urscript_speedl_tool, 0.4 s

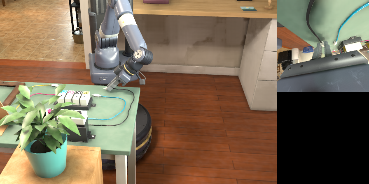R -130 779 1281, -69 73 1, -2 0 -100, 12. Base. Camera 802, 0 53 85, 100 0 0

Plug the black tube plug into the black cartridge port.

speedl(in_tool([-0.108, 0.030, -0.061, 0.38, 0.62, 0.53]), a=5)
rq_move(255)
set_base([0.000, 0.000, 0.000])
